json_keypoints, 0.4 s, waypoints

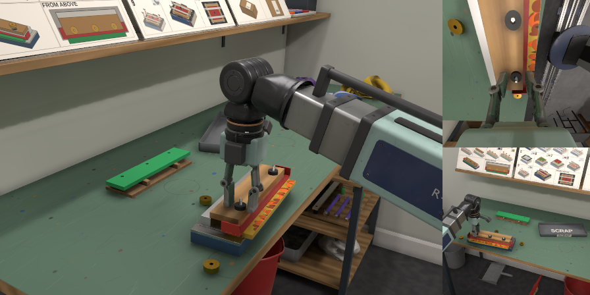R 566 -84 83, 0 0 -100, -100 -8 0, 35. Base. Camera 235 565 469, 47 -81 -36, -86 -51 3
{"arm": {"points": [566.0, -83.9, 202.7, 593.6, -81.9, 82.7, 538.8, -86.4, 82.7]}, "base": [0.0, 0.0, 0.000]}

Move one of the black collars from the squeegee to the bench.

{"arm": {"points": [566.6, -83.7, 202.8, 585.2, -82.6, 82.7, 547.4, -85.7, 82.9]}, "base": [0.0, 0.1, 0.000]}
